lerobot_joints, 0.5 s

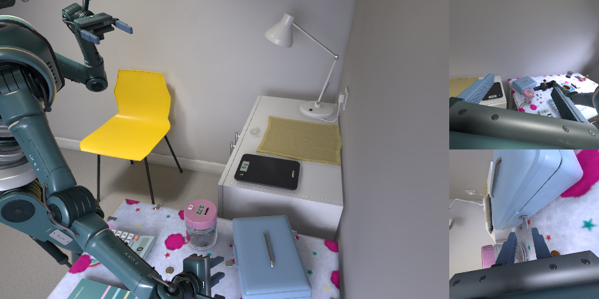R joints 8 41 50 36 -98 82 -35, 380 -623 54, 80 37 -47, -24 -51 -82, 30. L joints 49 11 -25 142 -123 81 14, 335 -36 523, 37 -92 -16, -93 -36 -7, 110. Torso joints 442. Camera 140 -1072 757, 41 73 -55, 87 -49 0
{"right_j1.pos": 8.4, "right_j2.pos": 40.6, "right_j3.pos": 49.8, "right_j4.pos": 35.6, "right_j5.pos": -98.4, "right_j6.pos": 82.0, "right_j7.pos": -34.8, "right_grip.pos": 27, "left_j1.pos": 48.8, "left_j2.pos": 10.7, "left_j3.pos": -24.7, "left_j4.pos": 142.0, "left_j5.pos": -122.7, "left_j6.pos": 80.8, "left_j7.pos": 14.4, "left_grip.pos": 100, "t1.pos": 441.6}

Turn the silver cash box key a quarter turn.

{"right_j1.pos": 14.9, "right_j2.pos": 40.6, "right_j3.pos": 45.5, "right_j4.pos": 28.2, "right_j5.pos": -99.7, "right_j6.pos": 78.2, "right_j7.pos": -38.4, "right_grip.pos": 27, "left_j1.pos": 48.8, "left_j2.pos": 10.7, "left_j3.pos": -24.7, "left_j4.pos": 142.0, "left_j5.pos": -122.7, "left_j6.pos": 80.8, "left_j7.pos": 14.4, "left_grip.pos": 100, "t1.pos": 441.6}
